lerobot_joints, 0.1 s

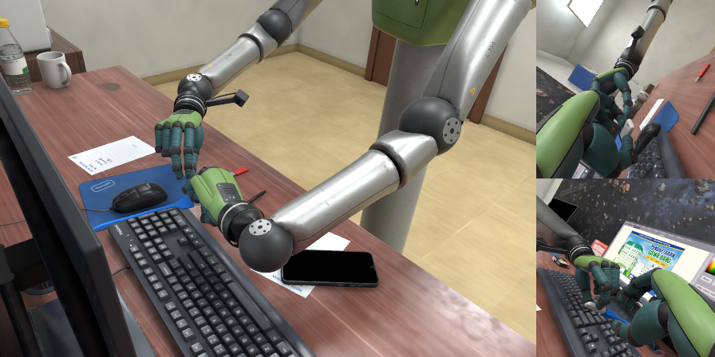R joints 44 5 -56 55 -57 26 98, 631 156 122, 23 66 -72, 38 62 69, 25, tips 15 27 124, 24 67 125, 6 66 125, -10 40 66, -21 39 59. L joints 39 19 -6 37 102 -89 -123, 623 199 89, 34 -67 -65, 13 72 -68, 5, tips 18 -32 106, 19 -60 108, 7 -45 63, -10 -42 56, -22 -42 51. Camera 761 808 558, -33 -76 -56, -92 38 4
{"right_j1.pos": 44.2, "right_j2.pos": 5.1, "right_j3.pos": -56.0, "right_j4.pos": 55.4, "right_j5.pos": -57.5, "right_j6.pos": 26.0, "right_j7.pos": 98.1, "right_grip.pos": 26, "right_thumb_x.pos": 15.0, "right_thumb_y.pos": 26.9, "right_thumb_z.pos": 124.4, "right_index_x.pos": 23.8, "right_index_y.pos": 67.2, "right_index_z.pos": 125.4, "right_middle_x.pos": 6.0, "right_middle_y.pos": 66.5, "right_middle_z.pos": 125.4, "right_ring_x.pos": -9.6, "right_ring_y.pos": 40.4, "right_ring_z.pos": 66.2, "right_little_x.pos": -20.9, "right_little_y.pos": 38.8, "right_little_z.pos": 59.3, "left_j1.pos": 38.8, "left_j2.pos": 18.7, "left_j3.pos": -5.5, "left_j4.pos": 37.1, "left_j5.pos": 102.0, "left_j6.pos": -88.8, "left_j7.pos": -122.7, "left_grip.pos": 5, "left_thumb_x.pos": 17.9, "left_thumb_y.pos": -32.4, "left_thumb_z.pos": 106.2, "left_index_x.pos": 18.6, "left_index_y.pos": -60.2, "left_index_z.pos": 108.0, "left_middle_x.pos": 6.5, "left_middle_y.pos": -44.5, "left_middle_z.pos": 63.0, "left_ring_x.pos": -10.1, "left_ring_y.pos": -42.4, "left_ring_z.pos": 56.0, "left_little_x.pos": -22.0, "left_little_y.pos": -42.2, "left_little_z.pos": 50.7}

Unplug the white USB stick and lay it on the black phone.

{"right_j1.pos": 44.1, "right_j2.pos": 4.7, "right_j3.pos": -55.9, "right_j4.pos": 54.9, "right_j5.pos": -57.4, "right_j6.pos": 25.9, "right_j7.pos": 97.6, "right_grip.pos": 26, "right_thumb_x.pos": 15.0, "right_thumb_y.pos": 27.0, "right_thumb_z.pos": 124.4, "right_index_x.pos": 23.8, "right_index_y.pos": 66.7, "right_index_z.pos": 124.7, "right_middle_x.pos": 6.0, "right_middle_y.pos": 66.4, "right_middle_z.pos": 125.5, "right_ring_x.pos": -9.7, "right_ring_y.pos": 40.6, "right_ring_z.pos": 66.2, "right_little_x.pos": -21.5, "right_little_y.pos": 38.8, "right_little_z.pos": 59.0, "left_j1.pos": 39.6, "left_j2.pos": 18.6, "left_j3.pos": -5.5, "left_j4.pos": 35.4, "left_j5.pos": 102.3, "left_j6.pos": -89.8, "left_j7.pos": -122.4, "left_grip.pos": 0, "left_thumb_x.pos": 18.2, "left_thumb_y.pos": -35.1, "left_thumb_z.pos": 103.8, "left_index_x.pos": 19.3, "left_index_y.pos": -54.9, "left_index_z.pos": 105.0, "left_middle_x.pos": 6.6, "left_middle_y.pos": -44.6, "left_middle_z.pos": 62.9, "left_ring_x.pos": -10.6, "left_ring_y.pos": -41.9, "left_ring_z.pos": 56.7, "left_little_x.pos": -21.7, "left_little_y.pos": -42.2, "left_little_z.pos": 50.6}
